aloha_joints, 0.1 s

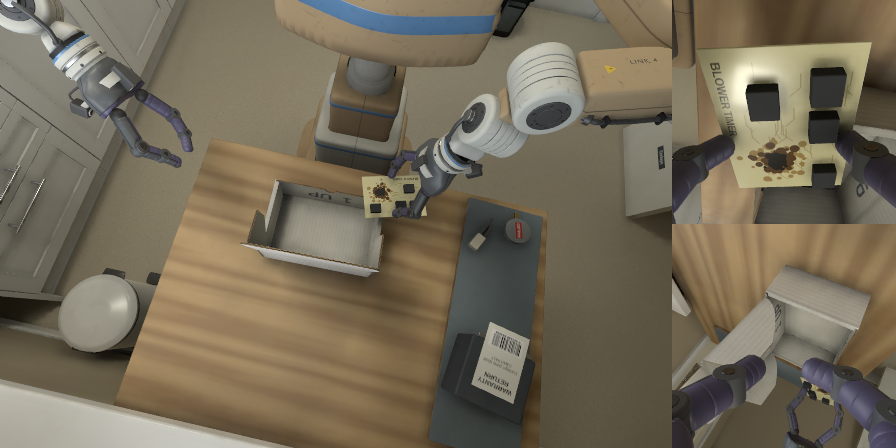R joints 75 69 -52 110 -69 19 -53, 430 -271 1051, 33 65 -69, -90 0 -43, 22, tips 0 -20 146, 0 19 146. L joints 102 28 -97 113 -64 4 12, 376 95 948, 9 -33 -94, 97 26 0, 63, tips 0 41 146, 0 -39 147. Torso joints 493. Base. Camera 641 5 1547, -28 -1 -96, -20 98 5
[1.777, 0.485, -1.695, 1.969, -1.125, 0.064, 0.207, 0.50, 0.000, 0.041, 0.146, 0.000, -0.039, 0.147, 1.303, 1.200, -0.901, 1.912, -1.211, 0.329, -0.922, 0.18, 0.000, -0.020, 0.146, 0.000, 0.019, 0.146, 0.493, 0.000, 0.000, 0.000]

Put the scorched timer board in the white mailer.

[1.769, 0.421, -1.692, 1.922, -1.124, 0.057, 0.224, 0.39, 0.000, 0.031, 0.145, 0.000, -0.023, 0.144, 1.302, 1.201, -0.901, 1.910, -1.210, 0.330, -0.924, 0.18, 0.000, -0.020, 0.146, 0.000, 0.019, 0.146, 0.493, 0.000, 0.000, 0.000]
